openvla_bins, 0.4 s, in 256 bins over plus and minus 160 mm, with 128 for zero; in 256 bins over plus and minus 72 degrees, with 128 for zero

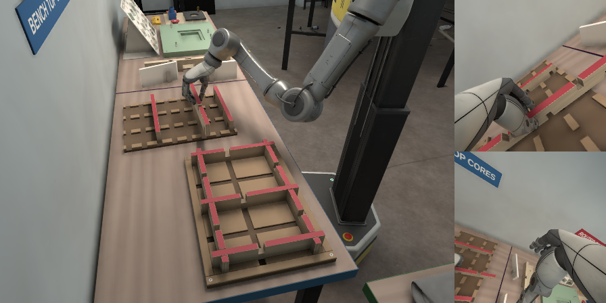R -91 -663 1089, 1 78 63, -100 -3 5, 104, tips 9 -10 133, 25 112 135, 7 113 135, -11 113 131. L -115 -199 1184, 0 78 63, 98 -14 17, 10, tips 16 -37 134, 25 -62 136, 6 -63 135, -11 -62 131. Base. Camera 1526, -1 -78 -63

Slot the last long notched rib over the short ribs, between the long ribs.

128 128 128 128 128 128 255 128 128 128 128 128 128 128 128 128 128 128 128 132 105 94 128 138 136 0 128 128 128 128 128 128 128 128 128 128 128 128 128 128 128
